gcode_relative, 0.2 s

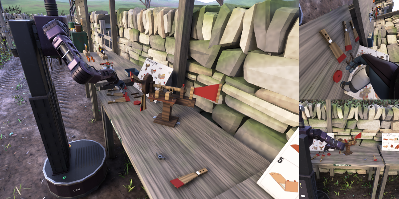R 432 -133 116, 55 -25 -79, 20 97 -17, 33, tips 13 16 104, 20 61 105, 5 62 105, -9 34 56, -18 33 50. Base. Camera 228 -1251 617, 31 84 -44, 94 -33 3

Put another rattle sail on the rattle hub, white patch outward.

G91 G1 X-14.8 Y15.1 Z-7.7 A2.3 B7.1 C2.6 S33.2
